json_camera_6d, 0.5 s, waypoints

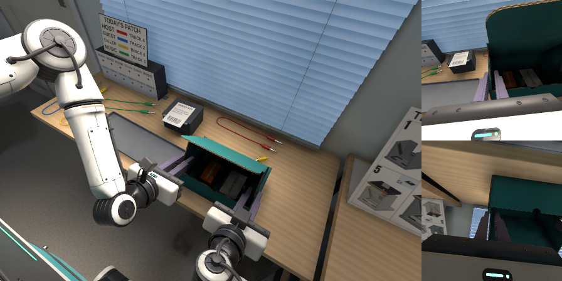R 113 144 576, 43 -30 85, -86 -42 29, 16. L -71 55 639, 44 -30 85, 87 39 -31, 16. Base. Camera 634, 4 -65 -76
{"right": {"position": [0.113, 0.144, 0.576], "rotation": [-0.275, 0.855, 0.440, -0.858, -0.424, 0.289], "gripper": 0.016}, "left": {"position": [-0.071, 0.055, 0.639], "rotation": [0.241, -0.868, -0.433, 0.867, 0.393, -0.306], "gripper": 0.016}, "base": [0.000, 0.000, 0.000]}

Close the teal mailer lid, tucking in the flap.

{"right": {"position": [0.110, 0.157, 0.541], "rotation": [-0.298, 0.870, 0.394, -0.858, -0.425, 0.288], "gripper": 0.016}, "left": {"position": [-0.096, 0.058, 0.612], "rotation": [0.269, -0.883, -0.384, 0.867, 0.396, -0.303], "gripper": 0.016}, "base": [0.000, 0.000, 0.000]}
